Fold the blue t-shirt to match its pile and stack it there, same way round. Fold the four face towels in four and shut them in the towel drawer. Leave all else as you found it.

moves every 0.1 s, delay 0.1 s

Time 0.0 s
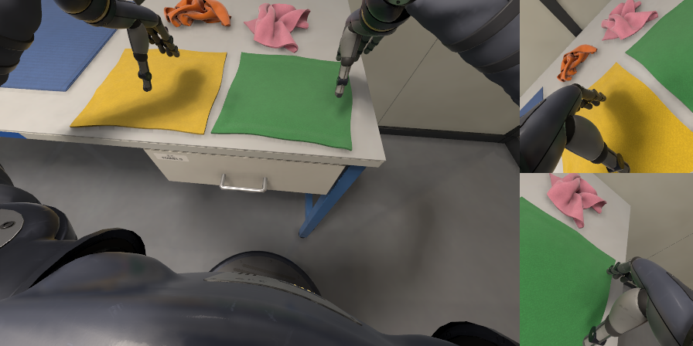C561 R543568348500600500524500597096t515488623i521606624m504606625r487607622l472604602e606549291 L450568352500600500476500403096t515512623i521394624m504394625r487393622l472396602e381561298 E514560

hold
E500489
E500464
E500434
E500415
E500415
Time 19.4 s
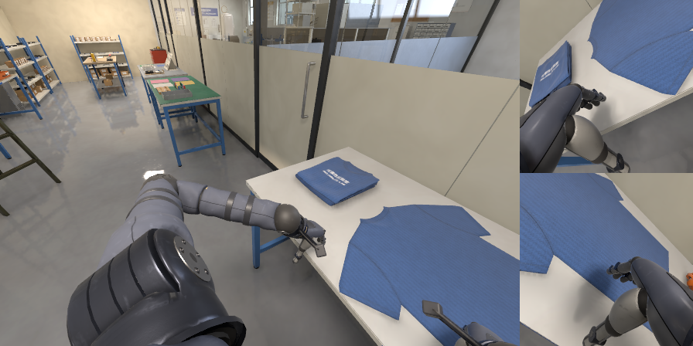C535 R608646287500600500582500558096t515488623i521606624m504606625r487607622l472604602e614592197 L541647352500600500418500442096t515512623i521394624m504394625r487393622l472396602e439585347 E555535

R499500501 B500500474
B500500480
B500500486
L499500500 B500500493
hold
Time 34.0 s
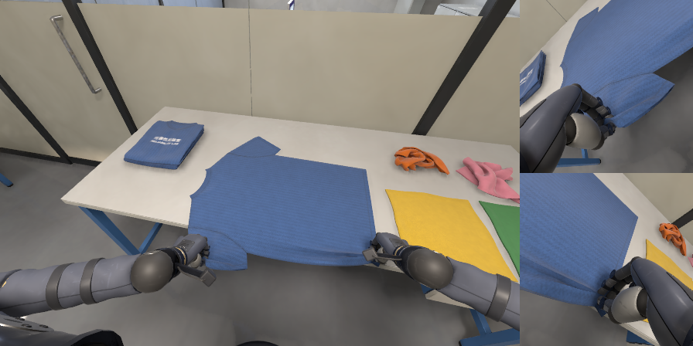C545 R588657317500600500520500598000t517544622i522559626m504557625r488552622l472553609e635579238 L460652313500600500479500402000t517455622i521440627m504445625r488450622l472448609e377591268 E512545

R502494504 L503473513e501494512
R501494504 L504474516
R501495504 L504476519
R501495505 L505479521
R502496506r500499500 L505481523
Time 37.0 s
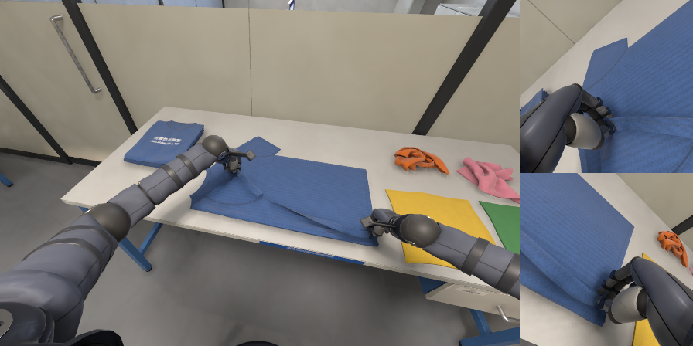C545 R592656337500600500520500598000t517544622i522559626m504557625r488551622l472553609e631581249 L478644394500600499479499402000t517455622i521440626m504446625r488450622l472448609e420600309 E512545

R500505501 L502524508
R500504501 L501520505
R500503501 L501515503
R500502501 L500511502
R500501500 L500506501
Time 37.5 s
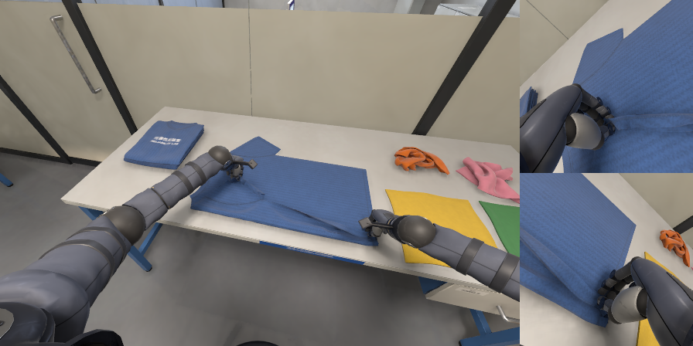C545 R593658338500600500521500598000t517544622i522559626m504557625r488551622l472553609e631583250 L479656398500600500479500402000t517455622i521440626m504446625r488450622l472448609e426603310 E512545

hold
hold
hold
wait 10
R500501501t502524488i498481492 L500500501t502476488
R500501502t500515493i498487495m500495497r500503500l500503500 L500500502t501486493i499515494m500504498r499497500l500497500
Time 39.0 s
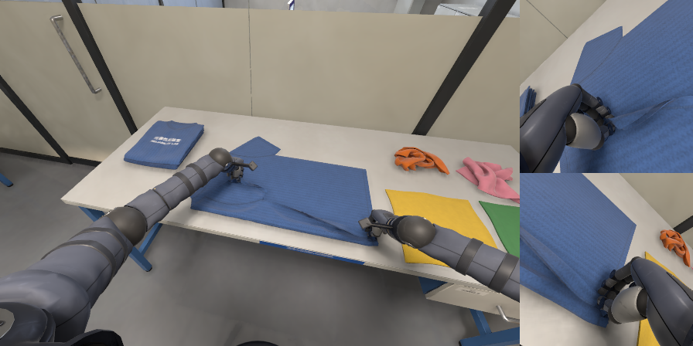C545 R593658338500600500521500598000t517544622i522559626m504557625r488551622l472553609e631583250 L479658398500600500479500402000t517455622i521440626m504446625r488450622l472448609e426603309 E512545

R500500503t499500500i499496498m500500499r500507500l499506500 L501500502t499501500i499506498m500498500r499493500l500494500
R501500503t498490502i500501499m500503500r500510500l500507500 L501500503t498510502i500501499m500495501r500493500
R501500502t498487502i501503499m500505500l500507500 L500500503t498514502i500498499m500492501r500492500l500492500
R501500502t499488501r500505500l501506500 L500500502i500498499m500495500
R501500502t500492500i500505500m500505500r500505500l500506500 L500500502t499509501i500494500m500495500r500493500l500493500
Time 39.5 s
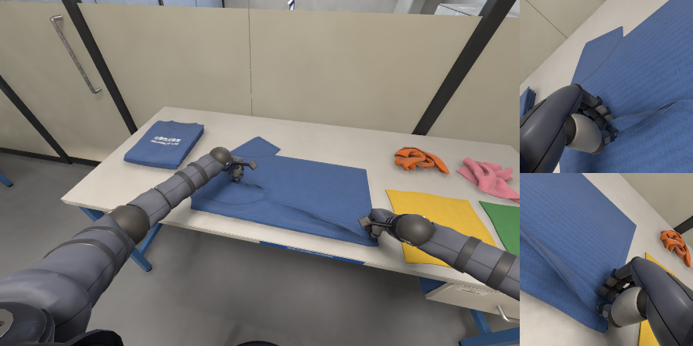C545 R593659339500600500520500598012t515534624i521560625m504561625r488561622l472562609e630583251 L479658399500600500479500402011t515466624i521440625m504439626r487441622l472439609e428603310 E512545

R500500502t500496500i500504500m500504500l500505500 L500500503t500503500i500496500l500495500
R500500503t500497500i500505500m500504500r500505500l500505500 L501500503t500504500i500495500m500495500r500494500l500494500
R501500503t500496500i500505500m500504500r500505500l500505500 L501500502t500502500
R501500502m500504500r500504500l500504500 L501500502t500504500i500495500m500495500r500495500l500495500
R500500502t500496500i500504500m500504500r500504500l500504500 L501500502
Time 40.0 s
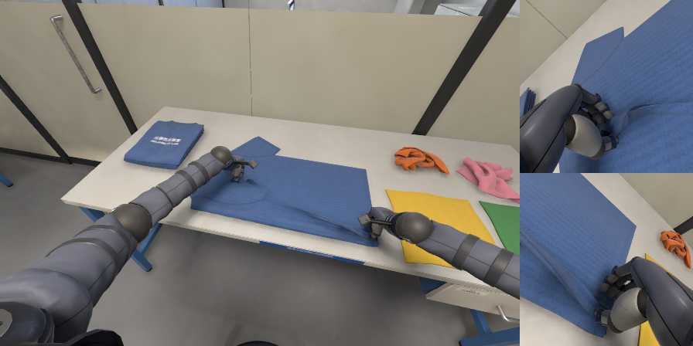C545 R593659341500600500521500598026t515526624i521568625m504567625r488568622l472570609e630583252 L480658401500600500479500402024t515473624i521434625m504433625r487433622l472431609e429602311 E512545

R500500503t500496500i500504500m500504500r500504500l500504500 L501500502t500505500i500495500m500496500r500496500l500495500
Rt500495500i500504500m500504500r500504500l500505500 L500500503r500497500
R500500502t500496500i500504500m500504500r500504500 L500500503t500505500i500496500m500496500r500496500l500496500
R501500503t500497500l500503500 L500500503i500497500r500497500
R502500507 L501500504501500500500m500497500l500498500
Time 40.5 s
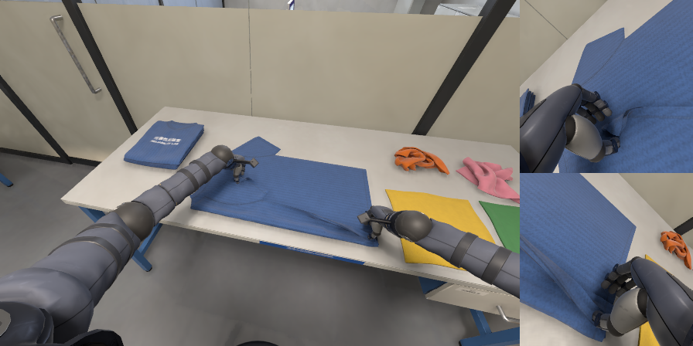C545 R594659342500600500520500598038t515520624i521574625m504574625r488574622l472576609e629583253 L480658402500600500479500402037t515479624i521427625m504427625r487427622l472424609e430602312 E512545

R502500512m500501500 L502500507503500500500t500502500i500498500r500498500
R502500514 L502500508503500500500i500499500
R503499514t500499500r500501500 L501501508503500499500l501499500
R503500513 L502500508503500499500
R503500513i500501500m500501500l500501500 L501500508503500499500i500499500m500499500l500499500
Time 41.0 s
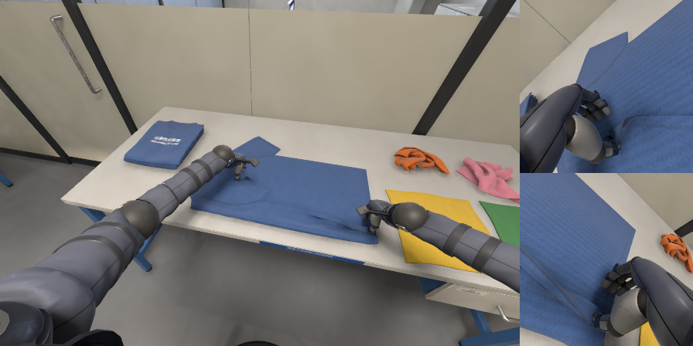C545 R595659349500600500520500598041t515519624i521575625m504575625r488576622l472577609e627584257 L481658406501600504479505402041t514481624i521425625m504425625r487424622l473423609e433601312 E512545

R503500513 L502500508504500499500
R503500514t500499500 L502501508503500500500t501501500r500499500l500499500
R503500514 L502501508503500500500
R503500514i500501500r500501500l500501500 L501500508503500499500
R503500513 L501500508503500499500t500501500
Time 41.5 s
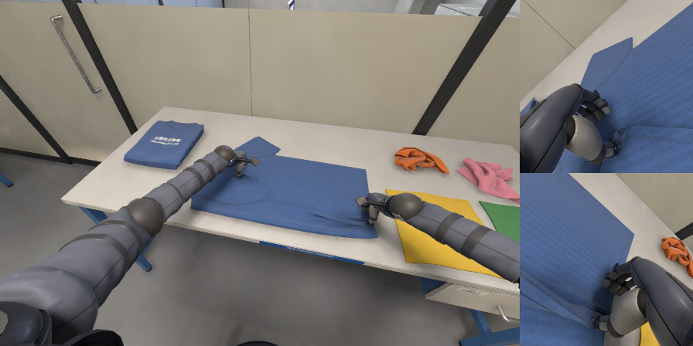C545 R597659356500600500521500598043t515517624i521575625m504576625r488576622l472578609e624584262 L482658411502599510479510403043t515482624i521424625m504424625r487423622l473422609e436601313 E512545

R502499513t500500501 L502499508503500499500
R503494512 L502495506503500500500
R502489510 L501490505503500500500e497495503
R503487509 L500487504
R502486509 L500487504502500499500
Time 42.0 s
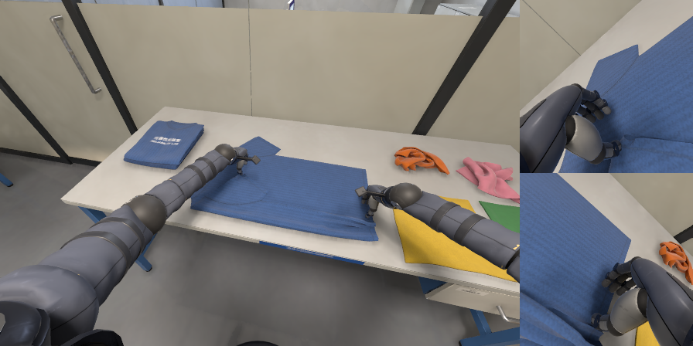C545 R598656363500600500520500598044t515517625i521576625m504576625r488577622l472579609e622583267 L483656415503599515479516403044t515483624i521424625m504424625r487423622l473422609e437599315 E512545

R502486510 L501487504503500499500
R502487510 L501488504
R502487510 L501488505502500500500
R501488509 L501488504502500499500
R501492505 L500493502
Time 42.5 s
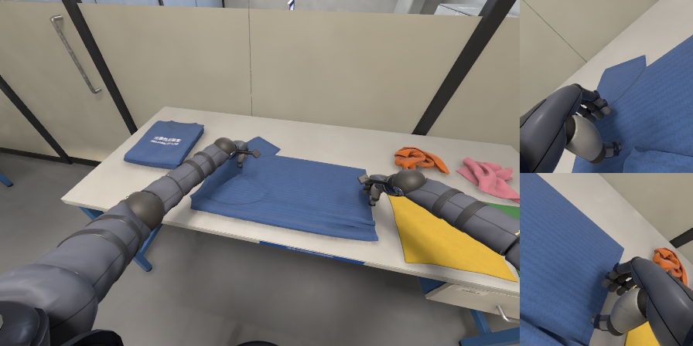C545 R599649368500600500520500598044t515517625i521576625m504576625r488577622l472579609e621580270 L483649418504598519480520404044t515483624i521424625m504424625r487423622l473422609e436597316 E512545

L500498501501500500500
L500500500
hold
hold
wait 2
B501500499
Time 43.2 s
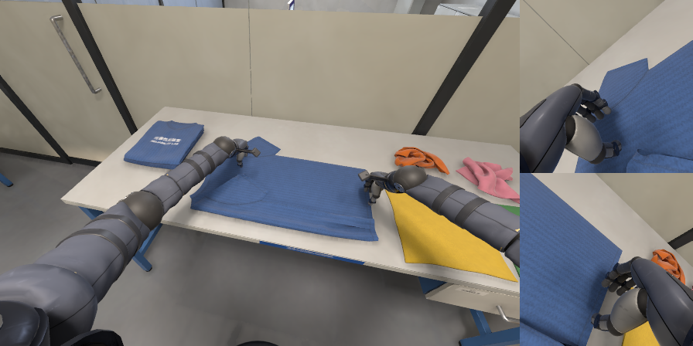C545 R599648369500600500520500598044t515517625i521576625m504576625r488577622l472579609e620580271 L483648418504598521480521404044t515483624i521424625m504424625r487423622l473422609e436597316 E512545

R500500500 B508500499
L499500500 B519500499
R500502503 B531500500
B541500500
L501503503 B550500499
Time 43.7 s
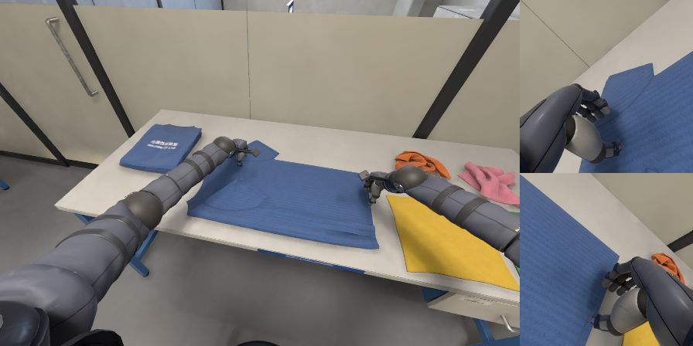C545 R599647370500600500521500598044t515517625i521576625m504576625r488577622l472579609e620580270 L483647418504598521480521404044t515483624i521424625m504424625r487423622l473422609e435597314 E512545

B556500499
B560500499
B561500499
B560500499
B556500499
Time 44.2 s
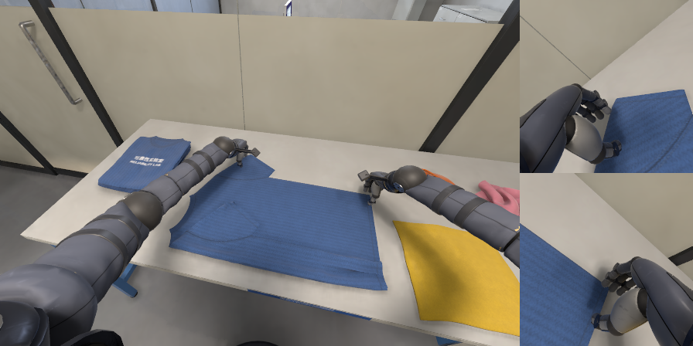C545 R599648369500600500521500598044t515517625i521576625m504576625r488577622l472579609e619580268 L483648418504598520480521404044t515483624i521424625m504424625r487423622l473422609e435597312 E512545

B550500499
B542500500
B532500500
B521500500
hold
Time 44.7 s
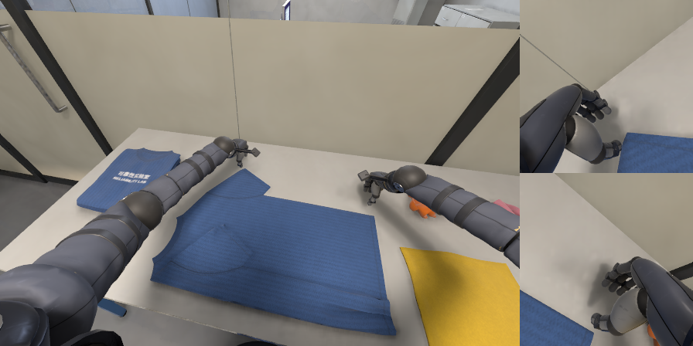C545 R599648369500600500520500598044t515517625i521576625m504576625r488577622l472579609e620579269 L483648417504598520480521404044t515483624i521424625m504424625r487423622l473422609e435597314 E512545

hold
hold
hold
hold
hold
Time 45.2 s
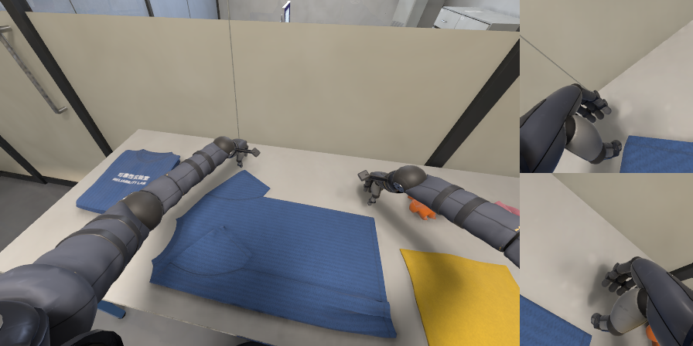C545 R599647369500600500520500598044t515517625i521576625m504576625r488577622l472579609e620580272 L483647418504598521480521404044t515483624i521424625m504424625r487423622l473422609e436597316 E512545

hold
hold
R499500497 L500500498499500500500
R499502496t500502499i500501500r500499500l501499500 L500502498t500499500r500501500l500501500
R499504493i500499500m500499500 L500503497498500501500t500494500i500502500m500502500
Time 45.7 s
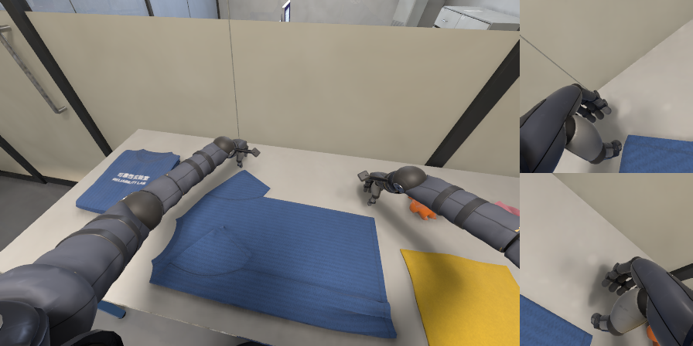C545 R599648369500600500520500598044t515517625i521576625m504576625r488577622l472579609e620580271 L483648418504598520480520404044t515483624i521424625m504424625r487423622l473422609e436597316 E512545

R499504491t500502499i500497500m500498500r500497500l500497500 L499504496496500501500t500497500r500502500l500502500
R498504488t500504500i500499501m500499500l500498500 L499504494495500501500t500495500i500503500r500502500
R497506486t500502500i500498500m500497500r500497500l500497500 L499505493495500501500t500499500m500502500r500503500l500502500
R496507485t500504500m500499500 L499506493495500501500t500496500l500502500
R497507486t501510498i499494499m500496499r500498500l500497500 L499507493495499501500t500499500i500502500m500503500r500503500l500502500
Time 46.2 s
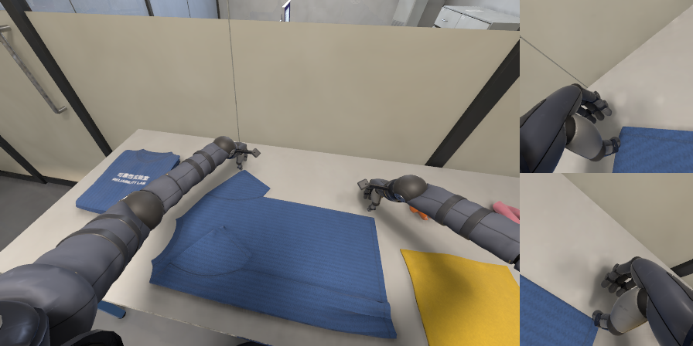C545 R598651363500600500521500598037t515522624i521574625m504573625r488573622l473575609e623581267 L483650414502599512479512403036t515478624i521427625m504427625r487427622l473424609e436597316 E512545

R497506486t500501500i499500500m500499500 L498507493495499501500t500496499m500501500l500502500
R497506486500499500500t500506499i500496500m500497500r500498500l500498500 L498507493495500501500t499500500i500502500m500502500r500502500l500503500
R497505488t499496502i500499501 L499505494495500501500t500497500l500502500
R498504490t500502500i500499500m500499500l500499500 L500504495496500501500t500501500i500502500m500502500r500501500l500502500
R499504492t500497500i500499500m500499500r500499500 L499503497497500501500t500497500
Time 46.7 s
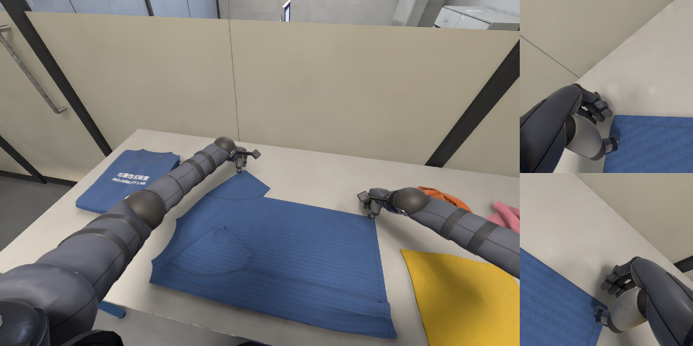C545 R596654355500600500520500598029t515526624i521570625m504570625r488571622l472572609e625582262 L482654411501600503480503402030t515474624i521430625m504430625r487430622l473428609e437597316 E512545

R498503494t500498500 L500502498t500501500
L500500499499500500500
L500500499t500502500
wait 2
R500501500 L500501500
R501502500 L501502500
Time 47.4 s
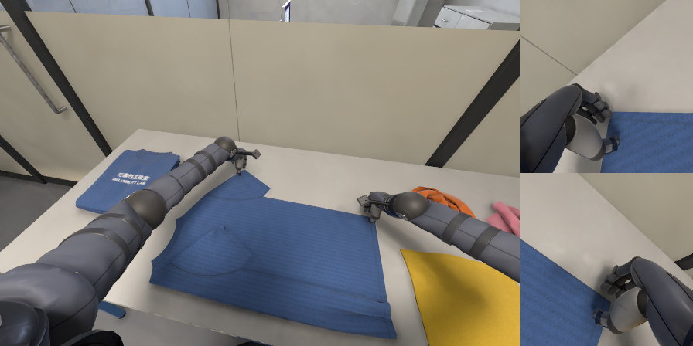C545 R596655353500600500520500598030t515524624i521569625m504569625r488570622l472572609e626582260 L482655410500600500480500402030t515475624i521431625m504431625r487430622l473428609e437597316 E512545

R501504500 L501504500
R501505500 L501505501
R502506500 L501507501
R502507499 L501507500
R502508499 L500508500
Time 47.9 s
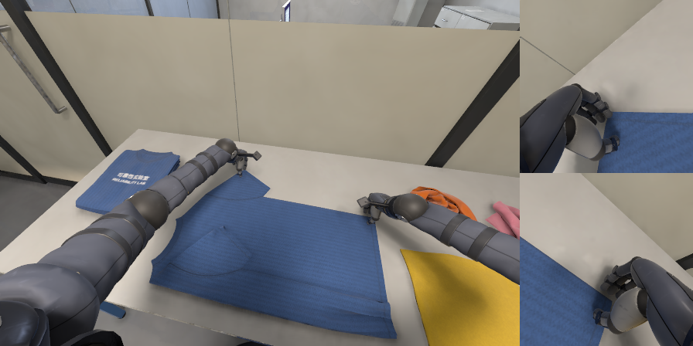C545 R596657354500600500520500598030t515524624i521569625m504569625r488570622l472572609e626583260 L482657410500600500480500402030t515476624i521431625m504431625r487430622l473428609e439597316 E512545

R501508500 L501507501
R501507500 L501506501
R502505500 L502505500
R501503499 L501504500
R500503499 L500503500
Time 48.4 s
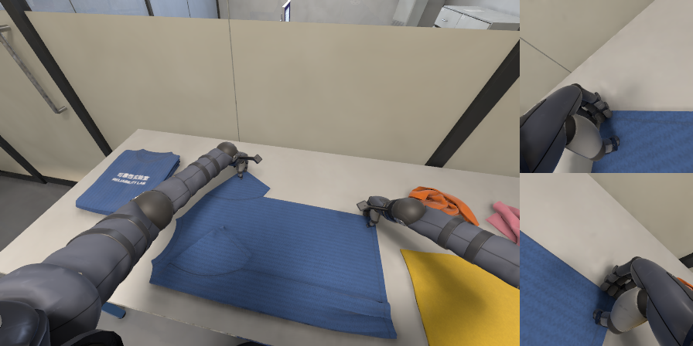C545 R597661353500600500520500598030t515524624i521569625m504569625r488570622l472572609e625585260 L483661410500600500480500402030t515476624i521431625m504431625r487430622l473428609e441598316 E512545

hold
Li500499500
hold
R501502500 L500502500
Rt500502500i500498500m500498500r500498500l500498500 Lt500498500i500501500m500502500r500502500l500502500
R500502499t501507499i500497500m500499500r500495500l500495500 L500502499t501494499i500502500r500506500l500505500
R500502498t501515496i500493498m500497499l500495500 L500502498t501486497i500506499m500504499l500505500
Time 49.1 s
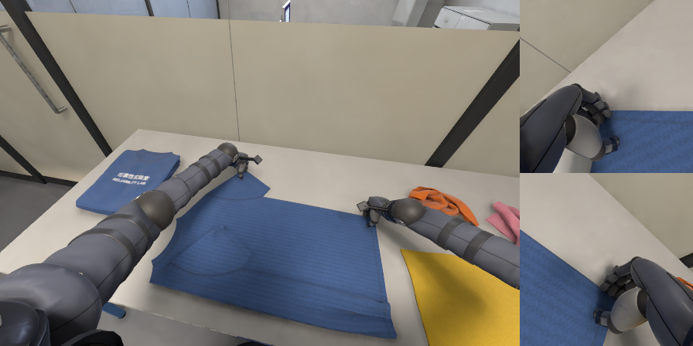C545 R597661354500600500520500598028t515525624i521568625m504568625r488569622l472571609e625585261 L483661411500600500480501402028t515475624i521431625m504432625r487431622l473430609e442598317 E512545

R500502497t502525492i500488496m500494498r500496500l500496500 L499502498t502477493i499511497m501506498r500504500l500504500
R500501498t502525491i500487496m500492498r500497500l500497500 L499502497t502475490i499514496m501508497r500503500l500503500
R500500498t502518493i500490497m500493498r500497500l500497500 L499501497t502482493m500507498r500503500l500503500
R500500497i499490498m500495499r500497500l500496500 L499500497i500508498m500505499r500503500l500503500
R500500497m500496499r500496500l500496500 L499500497i500509498m500503500r500503500l500503500
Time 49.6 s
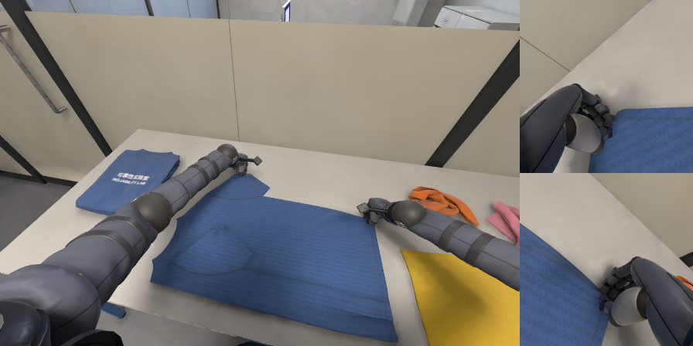C545 R597662352500600500520500598000t517546619i521560623m504561623r488562622l472564609e625585260 L483662409500600500480500402000t516450617i520441623m504441622r487438622l472436609e440599315 E512545

R499500498t501512495i499489497m500496500 L499500498t501494498i500508498m500503500r500504500l500504500
R499500497i500488497m500496500r500496500l501497500 L500501498t501495499i500508498m500503500r500504500l500504500
Rt502514494i500488496m501495499l501497500 L500501498m500503500r500503500l500504500
R500501497i500487496r500497500l500497500 L499501497t501495498i499509497m500503500r500503500l500503500
R500501497t502517492i499486495m500494498l500497500 L499501497t502493497i499510496m500503499r500503500l500503500
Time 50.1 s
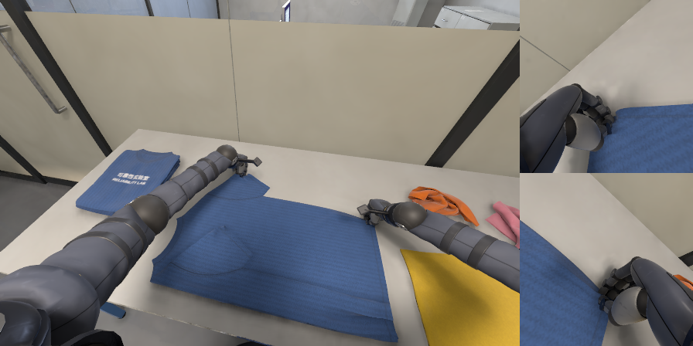C545 R597661351500600500520500598000t517545620i521559625m504558624r488557622l473559609e626585259 L483661408500600501480501402000t516449618i521443624m504445623r487443622l472442609e439600315 E512545

R499501497t502518491i499485494m500494498r500498500 L499501497i499511496m500503499
R499501497t502519491m500494498 L499501497t501496499i500509497m500502500
Ri499484494m500494498r500498500l500499500 L499501497t499511506i500501501m500501502r500505500l500506500
R500501498t502520490 Lr500505500
Ri498483494m500493498l500499500 L500502499t500508505i500503501m500503501r500506500l501506500
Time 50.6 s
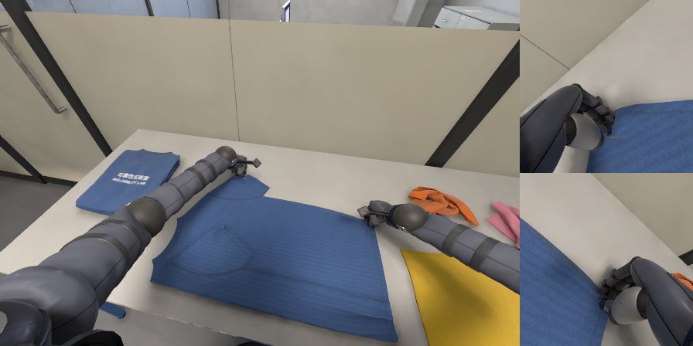C545 R597661349500600500520500598000t517545621i522559625m504557624r488554622l472556609e627585258 L482661406500600501480501402000t515453621i521443625m504446625r487448622l472447610e437601314 E512545

Rt502520490m501493497r500499500l500499500 L500502499t500501502i500504500m500504500
Rt502521490i498482493m501493497l500499500 Lt500498501i500504500m500504500
Rm501493497r500498500l500499500 Lt500496500i500505500m500505500
Rt503522489l500499500 Lt500495500i500505500
Ri499481493m500492497l500499500 Li500507499
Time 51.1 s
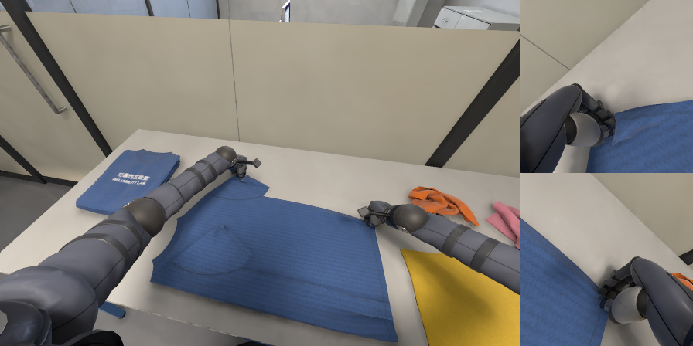C545 R597661349500600500520500598000t516546621i521559626m504556624r488553622l472555609e627585258 L482661406500600501480501402000t515458625i521447626m504450626r487453622l473451610e436601314 E512545

Lt501488496i499508497m500504498
Rl500499500 Lt503474490i498516494m501509496
R500502500t503523488i499481492r500499500 Lt505464482i497521490m501511494
Rm501492496l500499500
Ri500480492
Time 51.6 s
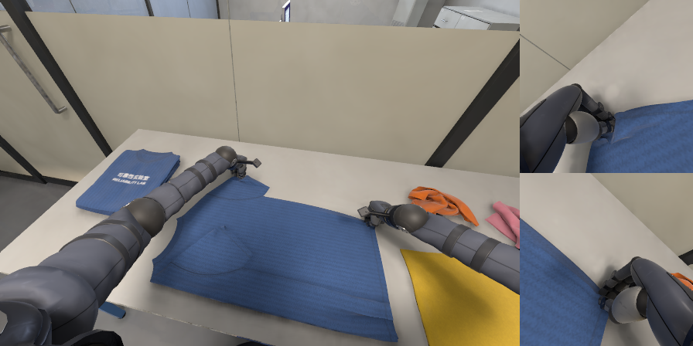C545 R597661349500600500520500598000t515545621i519559626m504556625r488551622l472554609e627585258 L482661406500600501480501402000t514453624i522448626m504452626r487453622l473451610e436601314 E512545

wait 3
Ri497482492
hold
Lt504473486i496518492m500509495l499499500
L500502501499500500500t502487494i498508496m500501498r500496500l499495500
L501502502t501504499i498500498m500493500r500493500l499493500
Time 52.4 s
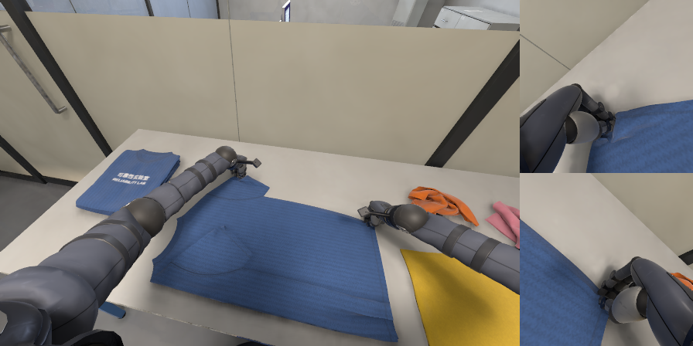C545 R597661349500600500520500598000t515545621i521558626m504556625r488551622l472553609e627585258 L482661406500600501480501402000t514452624i523449626m504452626r487453622l473451610e436601314 E512545

L501502503t502511500i499491500m500491500r500491500l500489500
L501502503499500500500t501512501i498495499m500492500r500493500l500493500
L500502503t501514502i499489500m501490500r500492500l500492500
L500502503t500511501i498490500m501489500r500493500l500494500
L501501503t500513501i499487501m501488501r500493500l500493500
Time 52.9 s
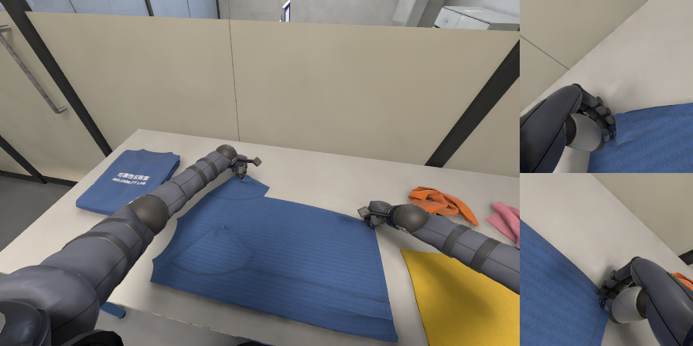C545 R597661349500600500520500598000t515545621i521558626m504556625r488551622l472553609e627585258 L482661407500600499480499402004t515462624i521443624m504442625r487442622l472439609e438600315 E512545

L501501503499499501500t500515501i499487501r500493500l500494500
Lt500514501i500488501m500497501l500495500
L501501502t500514500m499498500r500494500l500494500
L501501503t500512500i501501501
L501501503499500500500t500512500i501501501m500496500r500495500l500495500
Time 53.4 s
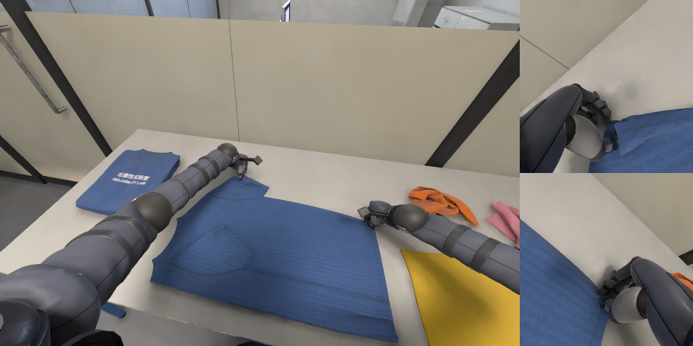C545 R597661349500600500520500598000t515545621i521558626m504556625r488551622l472553609e627585257 L483661408499600498481498402033t515476624i520426625m504431626r487432622l472429610e441598316 E512545

L500501502t500510500i501501500m500497500
L500502502t500509500i501496500m500495500r500495500l500495500
L501501502t500505500
L501501503t500506500i500492500m500494500r500495500l500495500
L501501503499501500500t500503500i500493500m500496500
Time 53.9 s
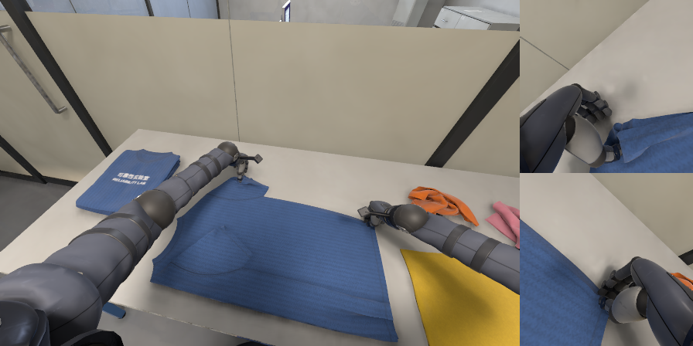C545 R597661349500600500520500598000t515545621i521558626m504556625r488551622l472553609e627585258 L483661410499600497481497402049t515489624i521426626m504425625r487424622l472422610e443597317 E512545

L500500501t500501500i500493500
L500498499501500500500t500499500
L499497498t500497500
L500495498501500500500t500495501i500502500
L500495498502500500500t500495501i500503500
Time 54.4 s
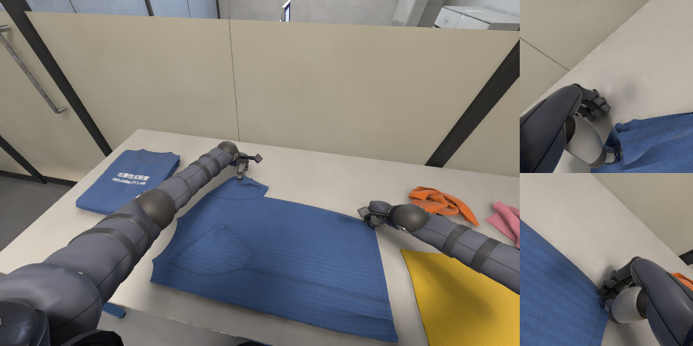C545 R597661349500600500520500598000t515545621i521558626m504556625r488551622l472553609e627585257 L483661409499600498480498402056t515490624i521418625m504421625r487421622l472419610e442597317 E512545

L500495498t500496500
L499497498501500499500i500502500
hold
L500500500
hold
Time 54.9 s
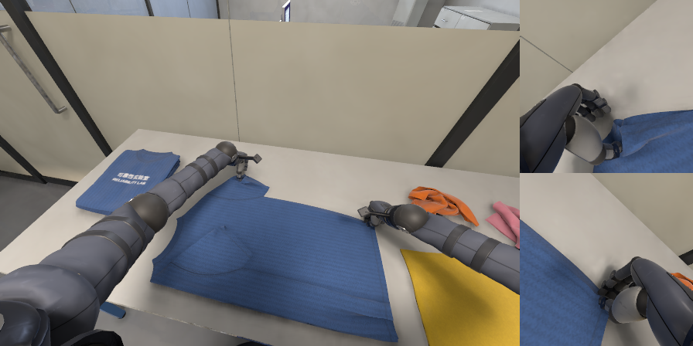C545 R597661349500600500520500598000t515545621i521558626m504556625r488551622l472553609e627585257 L483659408500600500480500402048t515485624i521421625m504421625r487421622l472419610e439599315 E512545

hold
hold
L500497499
L500494498
L499492498
L500493497
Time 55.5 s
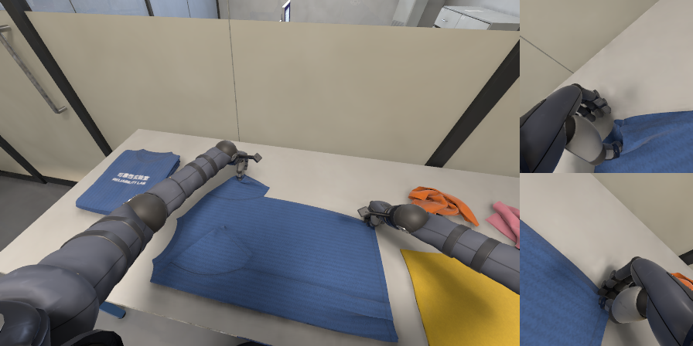C545 R597661349500600500520500598000t515545621i521558626m504556625r488551622l472553609e627585257 L483657408500600500480500402048t515485624i521422625m504421625r487421622l472419610e437599315 E512545

L499496494498500501500
L499500490497500501500
L499501488497500501500
L499502488497500501500e491500498
L499504492
